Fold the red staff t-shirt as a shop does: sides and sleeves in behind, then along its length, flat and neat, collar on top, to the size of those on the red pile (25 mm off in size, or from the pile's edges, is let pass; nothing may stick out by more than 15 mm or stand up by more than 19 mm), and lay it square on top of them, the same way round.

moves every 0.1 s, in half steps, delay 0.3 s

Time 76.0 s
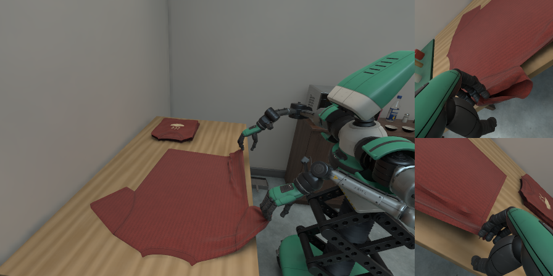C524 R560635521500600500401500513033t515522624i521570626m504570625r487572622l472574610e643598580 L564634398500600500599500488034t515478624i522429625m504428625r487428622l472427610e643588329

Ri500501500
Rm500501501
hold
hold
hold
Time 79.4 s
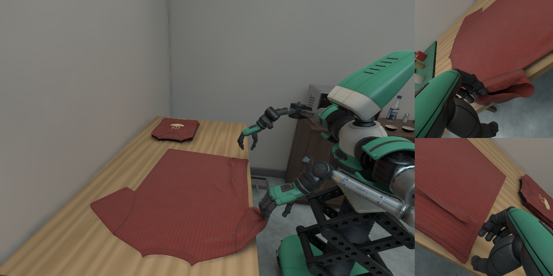C524 R560635521500600500401500513034t515522624i522571626m504571625r487572622l472574610e643597580 L564634398498600500599502488049t515485624i521421625m504421625r487421622l472418610e644588328

Lt500518499i500485500m500482500r500486500l500488495
Lt500514498i500489500m500486500r500487500l500490495
Ll499492496
Li500495499r500495499
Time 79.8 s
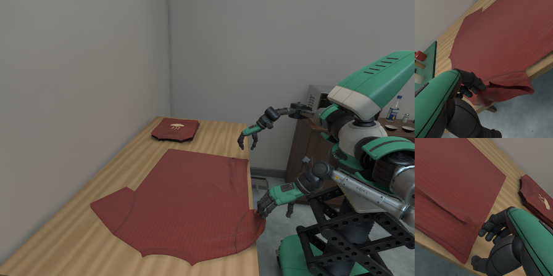C524 R560635521500600500401500513034t515522624i522571626m504571625r487572622l472574610e643597580 L564634398498600500599502488081t515501625i521406625m504405625r487404622l473406607e644588328

Ll500499500
Li500498499l500499500
hold
hold
hold
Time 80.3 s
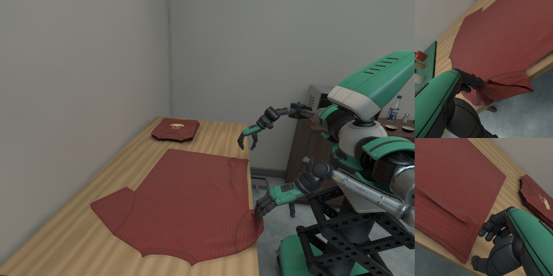C524 R560635521500600500401500513034t515522624i522571626m504571625r487572622l472574610e643597580 L564634398498600500599502488096t515512623i521396625m504394625r487394621l472396602e644588328

hold
hold
hold
hold
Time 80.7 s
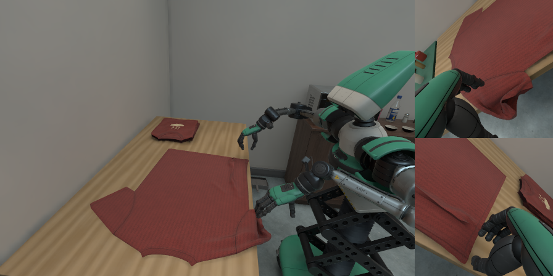C524 R560635521500600500401500513034t515522624i522571626m504571625r487572622l472574610e643597580 L564634398498600500599502488096t515512623i521398625m504394625r487394621l472397603e644588328

hold
hold
hold
hold
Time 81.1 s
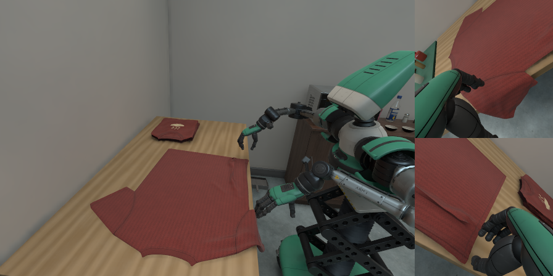C524 R560635521500600500401500513034t515522624i522571626m504571625r487572622l472574610e643597580 L564634398498600500599502488096t515512623i521398626m504394625r487394621l472397603e644588328

hold
hold
hold
hold
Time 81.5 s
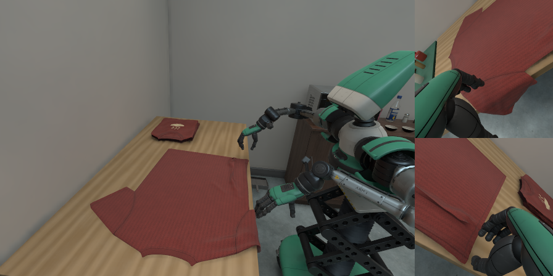C524 R560635521500600500401500513034t515522624i522571626m504571625r487572622l472574610e643597580 L564634398498600500599502488096t515512623i521398626m504394625r487394621l472397603e644588328

hold
hold
hold
hold
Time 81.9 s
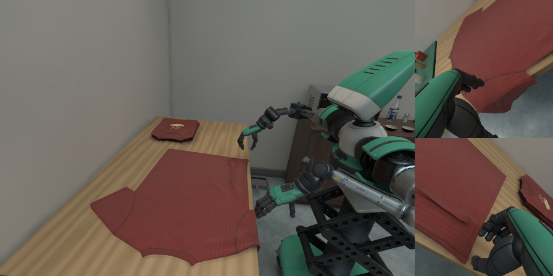C524 R560635521500600500401500513034t515522624i522571626m504571625r487572622l472574610e643597580 L564634398498600500599502488096t515512623i521398626m504394625r487394621l472397603e644588328

hold
hold
hold
hold
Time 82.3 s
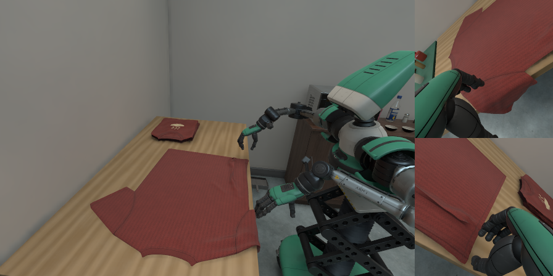C524 R560635521500600500401500513034t515522624i522571626m504571625r487572622l472574610e643597580 L564634398498600500599502488096t515512623i521398626m504394625r487394621l472397603e644588328

hold
hold
hold
hold
